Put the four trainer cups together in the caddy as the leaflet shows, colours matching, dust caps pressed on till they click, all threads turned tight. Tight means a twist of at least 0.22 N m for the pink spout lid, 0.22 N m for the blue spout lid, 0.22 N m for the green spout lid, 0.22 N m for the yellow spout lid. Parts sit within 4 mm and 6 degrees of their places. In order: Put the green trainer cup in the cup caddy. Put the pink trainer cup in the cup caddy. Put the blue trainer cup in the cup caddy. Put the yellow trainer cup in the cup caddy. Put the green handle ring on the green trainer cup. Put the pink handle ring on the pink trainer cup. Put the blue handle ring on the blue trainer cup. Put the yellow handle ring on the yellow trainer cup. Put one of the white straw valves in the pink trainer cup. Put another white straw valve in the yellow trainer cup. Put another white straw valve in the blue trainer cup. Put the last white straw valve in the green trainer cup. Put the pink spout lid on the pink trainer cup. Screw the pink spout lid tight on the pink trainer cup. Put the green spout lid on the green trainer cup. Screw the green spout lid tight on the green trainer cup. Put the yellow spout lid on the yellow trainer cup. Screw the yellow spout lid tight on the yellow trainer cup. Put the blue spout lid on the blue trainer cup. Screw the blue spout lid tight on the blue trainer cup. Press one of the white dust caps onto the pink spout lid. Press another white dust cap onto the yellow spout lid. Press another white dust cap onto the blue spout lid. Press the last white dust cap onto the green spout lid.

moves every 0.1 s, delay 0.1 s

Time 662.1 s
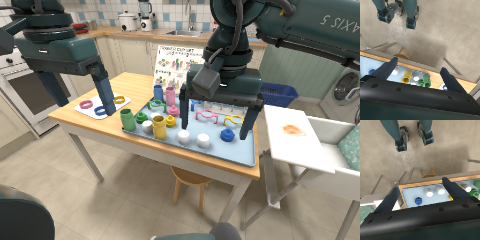C538 R518555313500600501403499526110e588518291 L452545319499600500403499525110e390495276 E515538

hold
R500497500 L500497500
R500490500e500491500 L500490500e500491500
R500482500e500482500 L500482500e500482500
R500477500e500477500 L500477500e500477500
R500478500e500478500 L500478500e500478500
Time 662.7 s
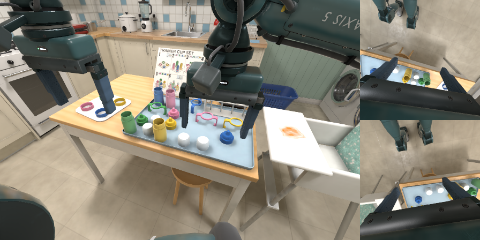C538 R518554313499600501403499526110e588519291 L452544319500600500403500525110e390497276 E515538

R500480500e500479500 L500480500e500479500
R500488500e501485500 L500488500e499485501
R500496500e501494500
hold
hold
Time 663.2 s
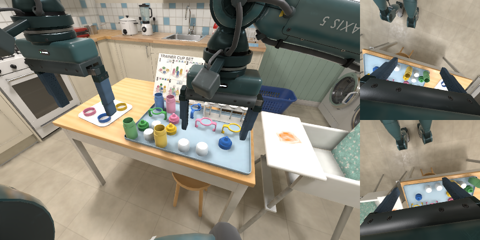C538 R518555313500600501403499526110e588518291 L452546319499600500403499525110e390496276 E515538

hold
hold
hold
B501502500
B502504501
B503506502
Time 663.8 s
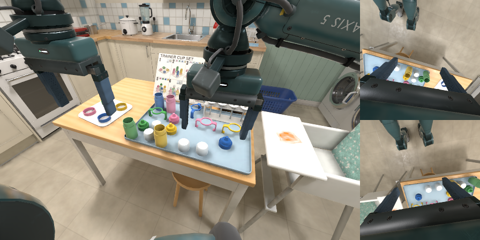C538 R518555313499600501403499526110e588518291 L452545319499600500403499525110e390496276 E515538

B504509502
B504511502
B505513503
B507515504
B508517504
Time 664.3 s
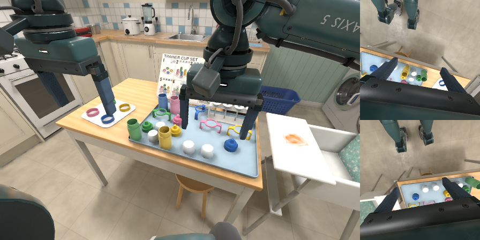C538 R518555313499600501403499526110e588518291 L452545319499600500403499525110e390496277 E515538

B508519504
B509521505
B510523506
B511525506
B512527506
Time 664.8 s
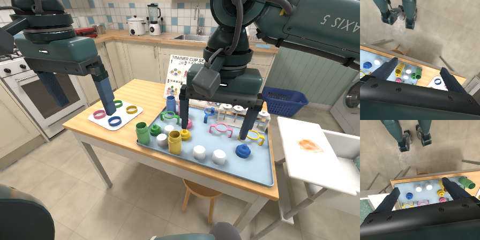C538 R518555313499600501403499526110e589517289 L452545319499600500403499525110e391496276 E515538

B512529507
B512530507
B513532507
B514533508
R500500500 B515535508
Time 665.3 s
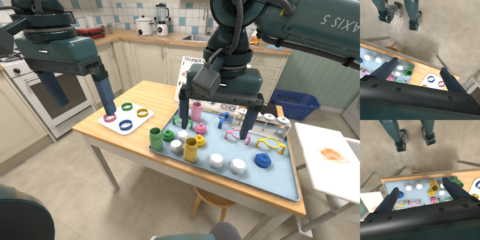C538 R518555313499600501403499526110e590518289 L452545319499600500403499525110e392496276 E515538

B516535508
B516537509
B516538509
B516539509
B517539509
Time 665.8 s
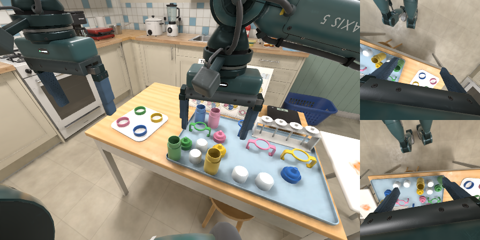C538 R518555313500600501403499526110e590517289 L452545319500600500403500525110e392496275 E515538

B517540510
B517540510
B518541510
B518541509
B518541509
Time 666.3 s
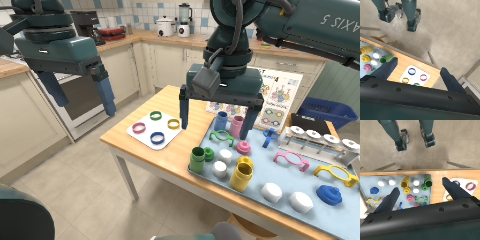C538 R518555313500600501403499526110e590517289 L452545319500600500403500525110e392496275 E515538

B518542510
B517542510
B517541510
B517540509
B518540509
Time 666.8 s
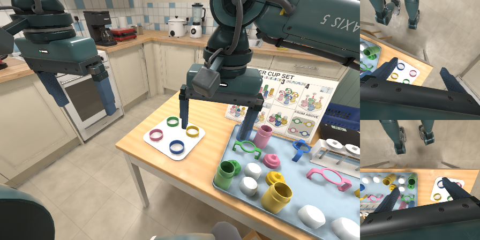C538 R518555313500600501403499526110e590517289 L452545319499600500403499525110e392496275 E515538

B517540509
B517539510
B516538509
B516537509
B515537508
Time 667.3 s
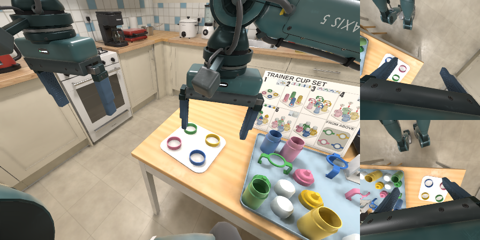C538 R518555313500600501403499526110e588517291 L452545319499600500403499525110e390496276 E515538

B515535508
B514533508
B514532508
B513531507
B513530507
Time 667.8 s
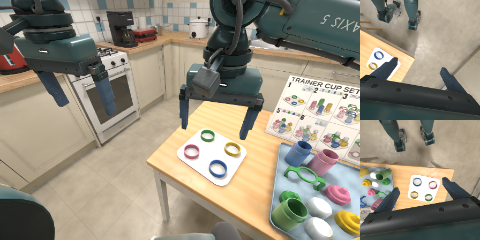C538 R518555313500600501403499526110e589517289 L452545319500600500403499525110e392496275 E515538

B512528507
B511526506
B511524505
B510522505
B509520505
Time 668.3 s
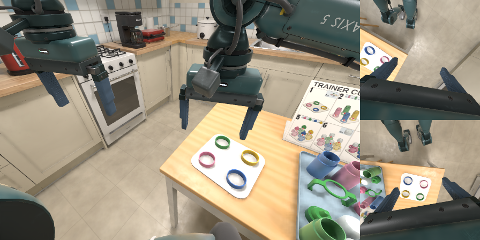C538 R518555313500600501403499526110e588517291 L452545319500600500403500525110e390496276 E515538

B508518505
B507516504
B506515503
B505512503
B504510502
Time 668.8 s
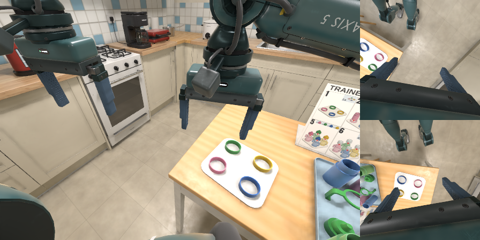C538 R518555313500600501403499526110e588517291 L452545319500600500403500525110e390496276 E515538

B503507502
B502505501
B501503501
hold
hold
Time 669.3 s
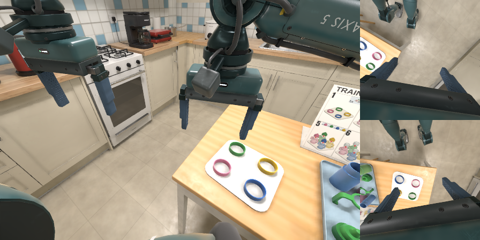C538 R518555313500600501403499526110e588517290 L452545319500600500403500525110e390496276 E515538

hold
E495501
E474504
E442508
E408513
E383516
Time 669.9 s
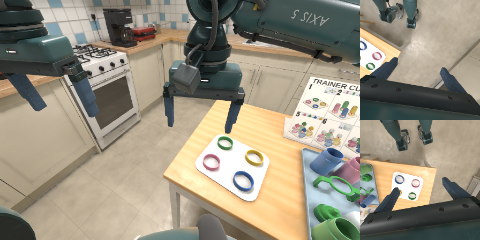C539 R507554315499600501401499512110e579517302 L441545312499600500401499512110e385495261 E507540

E372518
E378517
E402514
E437509
hold
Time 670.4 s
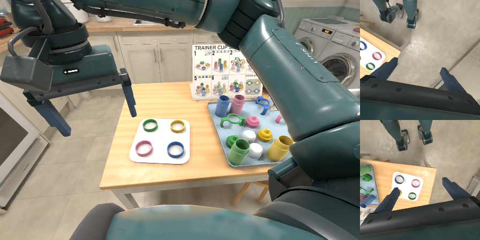C544 R459553304499600500412499453110e526516335 L407544264500600500412499453110e391494191 E472545

hold
hold
hold
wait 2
R506503502500500499466e507496501 L498500497
R514508505500501499500e516493503 L496500493
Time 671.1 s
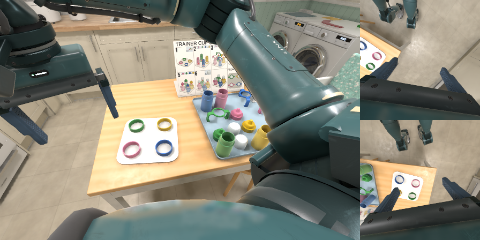C545 R455553301499600500415499447110e519516337 L405543257500600500415499447110e394494183 E468545

R526513510500504499500e529498509 L494500488
R537517515499508500500e540507514 L492500484
R547520520499512500500 L490500480
R554521522500516500500 L488500478
R557520522500518499500 L488500477
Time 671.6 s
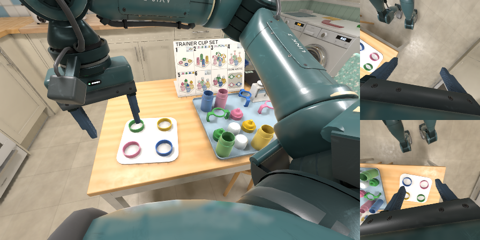C545 R473561309500600500409499459076e543519343 L401543249500600500415500447110e391504174 E468545

R557518522500520499500 L488500477
R557519523500521499500e568516493 L489501478e497523485
R556519523500521499500e568516486 L490501482e502514487
R556519523500521499500 L493500486e503508490
R556520522500522500500 L495500491e502505493
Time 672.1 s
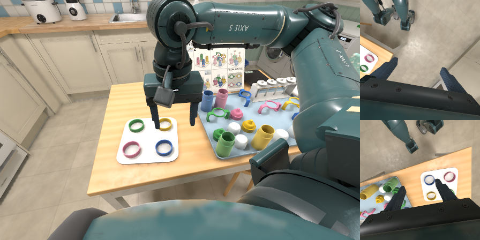C545 R500571320500600500400500491076e572526341 L395543239500600500415500447110e390514168 E468545

R555521522500522500500 L498500496e502500497
R554523522500520499500
R553527522500519499500
R550531521500517499500
R541534517500512499500
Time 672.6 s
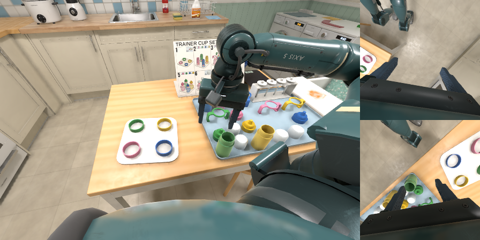C545 R530583332499600499405500530076e604538322 L394544236500600500415500447110e390515166 E468545

R532535513501507499500
R518527508
R507518504
R502510501500500500500
hold
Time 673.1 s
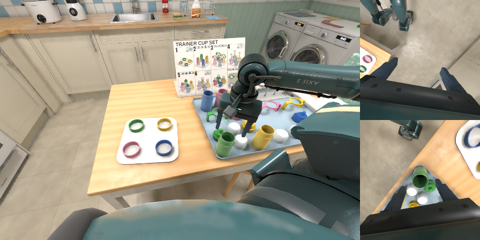C545 R544599338500600500409500541076e613542309 L394543236500600500415500447110e390515166 E468545

L500500499
R499500500
hold
hold
hold
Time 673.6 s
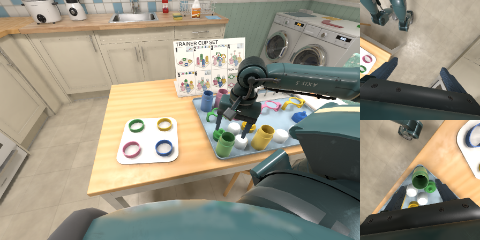C545 R544600338500600500409500541076e613542309 L394544236500600500415500447110e390515166 E468545

R500505502
R501511503
R501520502
R500529501
R500533500
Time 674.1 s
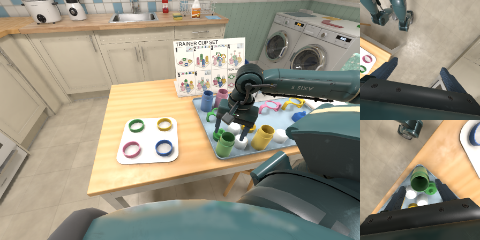C545 R544606339500600500409500541076e613542310 L394544236500600500415500447110e390515166 E468545

R500531500
R500524499
R500515499
R500507500
hold
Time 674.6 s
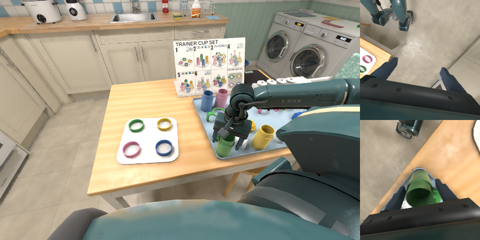C545 R544619339500600500409500541076e611543312 L394544236500600500415500447110e390515166 E468545

hold
R500500500
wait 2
R500500500500500500460
R500500500500500500460
R500500500500500500460
R500500500500500500460
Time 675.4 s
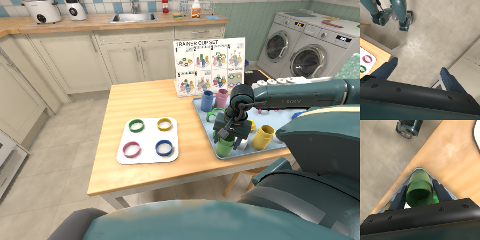C545 R544619339500600500409500541057e611543312 L394544236500600500415500447110e390515166 E468545

R500500500500500500490
R500500500500500500490
R500496500500500500490
R500488500
R495476502
R486464506500501500500
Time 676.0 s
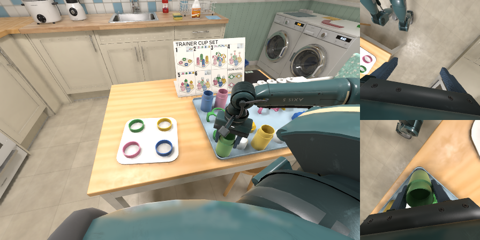C545 R544615339500600500409500541057e612543312 L394544236500600500415500447110e390515166 E468545

R471463511500502500500
R455470517500503500500
R443480522500505499500e452494550 Le500500500
R438489523500506499500e443492549
R437495524500507500500
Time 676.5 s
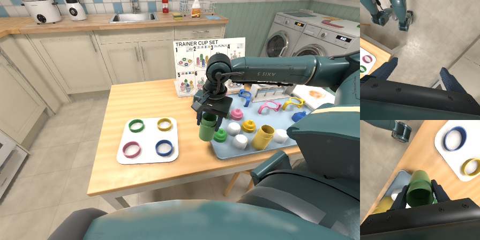C545 R522600347501600500412501547057e598541327 L394543236499600500415499447110e390515166 E468545

R437498524501507501500
R436498524501508501500
R436498524501508501500
R435498525501508500500
R436499525501508500500e433498509
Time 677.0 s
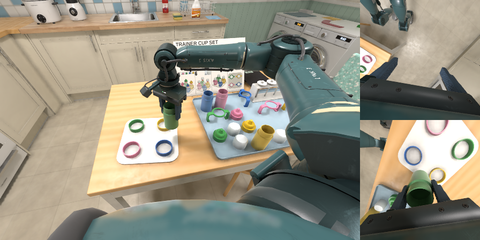C545 R488598359501600499419501558057e565540345 L394544236499600500415499447110e390515166 E468545

R435500525501507501500e431499503
R435502525502506501500e432501495
R442508523502505501500
R453515519
R468521514501501501500 L500499500
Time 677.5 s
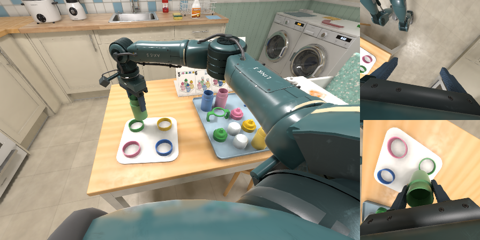C545 R453600371501600499426501568057e522541343 L394543236500600500415499447110e391514166 E468545

R486522507
R498517503
hold
R501503502
hold
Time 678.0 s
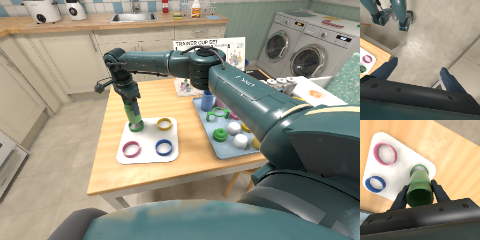C545 R449607373500600500426500568057e517544341 L394543236499600500415499447110e390515166 E468545

hold
hold
R500505498
R498510496
R498514497
R498516498
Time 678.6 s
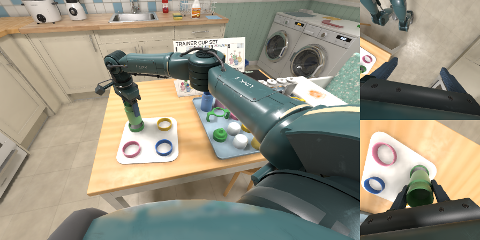C545 R449610372500600500426500568057e516547341 L394543236500600500415500447110e391515166 E468545

R500516499
R500514499
R500512500
R500510500
hold
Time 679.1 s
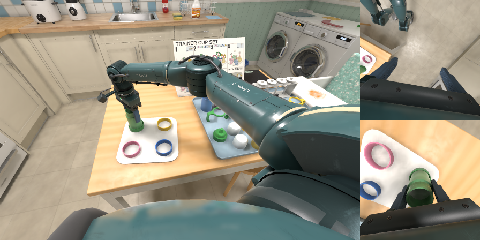C545 R449617372500600500426500568057e516550340 L394543236500600500415500447110e391515166 E468545

R500503500
hold
hold
R500503500500501500519
hold
hold
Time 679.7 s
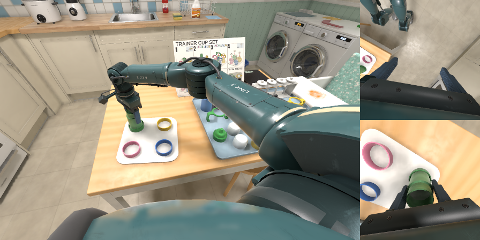C545 R449618372500600500427500568068e516551340 L394543236500600500415500447110e391515166 E468545

hold
hold
hold
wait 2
R500492501
R500483501
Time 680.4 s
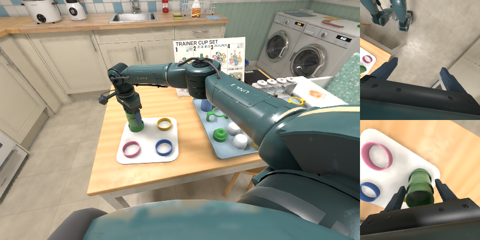C545 R449618372500600500427500568076e516551340 L394543236500600500415500447110e391515166 E468545

R500468500
R503456500
R513453505500501500500
R527458510500503500500
R543469515499507500500
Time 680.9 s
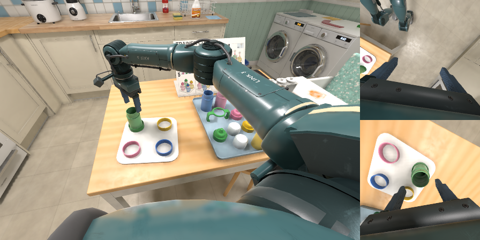C545 R453599374500600501428499569076e520542342 L394543236500600500415500447110e391515166 E468545

R555479519499510500500
R560490522499513499500
R561497522500515499500
R562500522500517499500
R561500522500518500500
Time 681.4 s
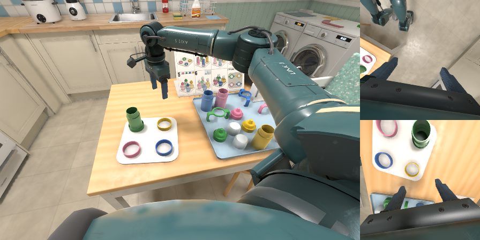C545 R486591385500600500448500585076e550537347 L394543236500600500415500447110e390515166 E468545

R562500523499519500500
R563501523499519500500e539497493
R561501522500518500500e535498492
R562500523500518500500
R562501523500517499500
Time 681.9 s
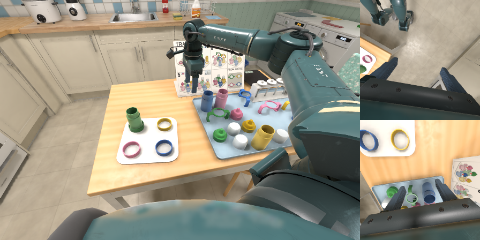C545 R519591398499600500480500598076e571537343 L394543236500600500415500447110e390515166 E468545

R561501523500516499500
R561503523500514500500
R560507522500512500500
R548515518501508499500
R534522513501505499500
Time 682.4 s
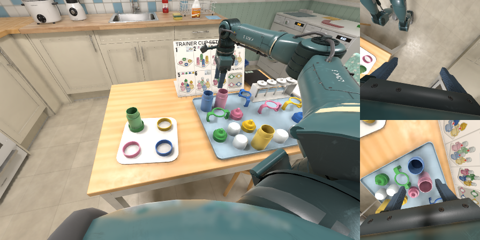C545 R550595409499600500503500600076e579539340 L394543236500600500415500447110e390515166 E468545

R519522507
R506517503
R500510501
hold
hold
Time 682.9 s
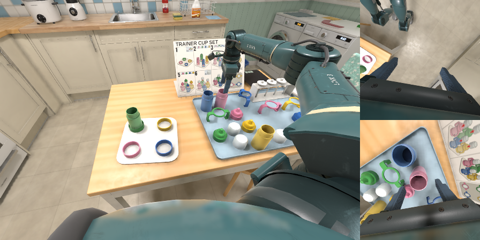C545 R555602411500600500505500600076e579542340 L394543236500600500415500447110e390515166 E468545

hold
R500500500
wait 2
R499507497
R499516496
R500528497
R500536499
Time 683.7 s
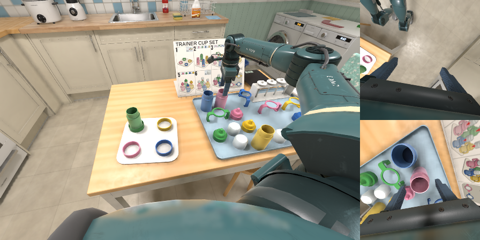C545 R554607410500600500505500600076e579543340 L394543236500600500415500447110e390515166 E468545

R500532500
R500521500
R500510500
R500503500
R500501500
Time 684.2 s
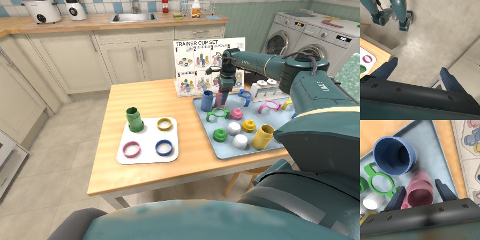C545 R554619410500600500505500600076e578549340 L394543236500600500415500447110e390515166 E468545

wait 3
R500500500500500500460
R500500500500500500460
R500500500500500500460
hold
hold
R500500500500500500460
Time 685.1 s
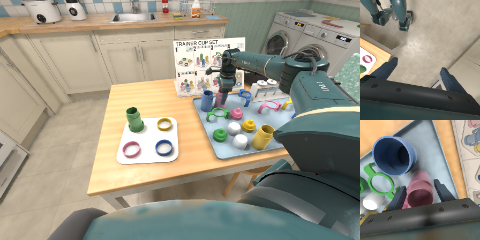C545 R554619410500600500505500600065e578549340 L394543236500600500415500447110e390515166 E468545

R500500500500500500460
R500500500500500500490
R500496500500500500490
R500489500500500500490
R500475500
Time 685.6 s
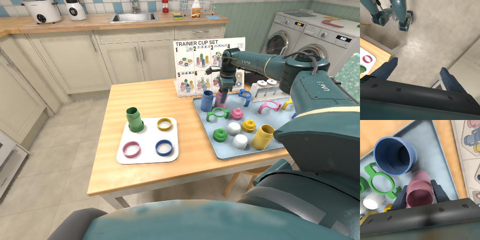C545 R554618410500600500505500600056e578549340 L394543236500600500415500447110e390515166 E468545

R500459500e506480499
R499449500e505478499
R500446500
R496454497
R487466492500499500500
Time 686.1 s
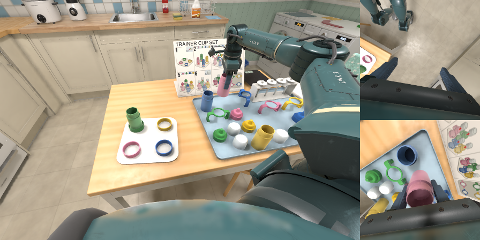C545 R554593410500600500505500600056e581538339 L394543236499600500415499447110e390515166 E468545

R474481483499497500500
R461493473499496500500
R450500465500494500500
R446505462500493500500
R445508462499492501500
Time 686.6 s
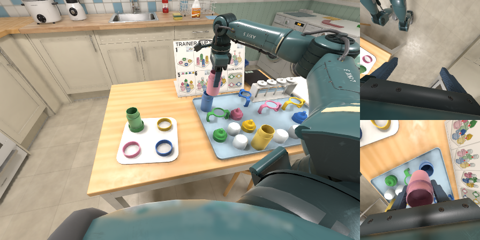C545 R536588397501600501498499600056e583537338 L394543236500600500415500447110e390515166 E468545

R444508462499490501500e487498506
R445508462499490500500
R446507463499490500500
R444508462499489500500
R446507463500489501500
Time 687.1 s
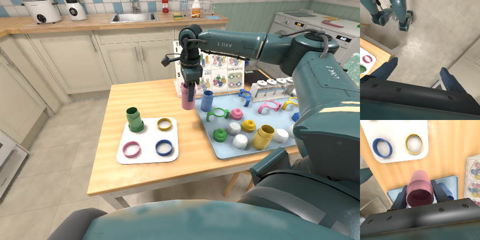C545 R506592377500600500480500598056e574537342 L394543236500600500415499447110e390515166 E468545

R446508462500489501500
R445507462500490500500e458500509
R445507463500490500500e453498507
R446507464500491500500
R447509464500492501500
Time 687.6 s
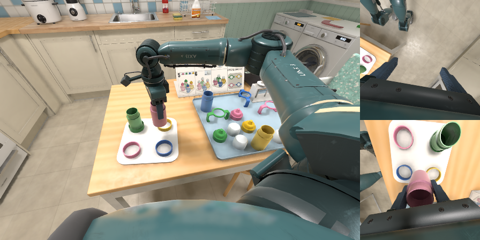C545 R477596357501600500462500592056e554538347 L394544236499600500415499447110e390515166 E468545

R446511463500492501500
R451516467500494500500
R460522473500496500500
R474525482
R489522493
